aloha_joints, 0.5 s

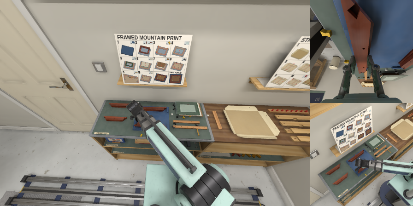R joints -39 83 38 37 -19 -101 -50, 455 232 61, -4 -44 -90, 100 -5 -3, 30. Torso joints 664. Base. Head 2 50. Camera 32 173 829, 64 3 -77, 4 -100 0
[-0.674, 1.442, 0.038, 0.037, -0.326, -1.759, -0.868, 0.31, 0.664, 0.000, 0.000, 0.000, 0.042, 0.873]

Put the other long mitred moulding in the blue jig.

[-0.675, 1.435, 0.033, 0.033, -0.345, -1.718, -0.895, 0.00, 0.664, 0.000, 0.000, 0.000, 0.042, 0.873]
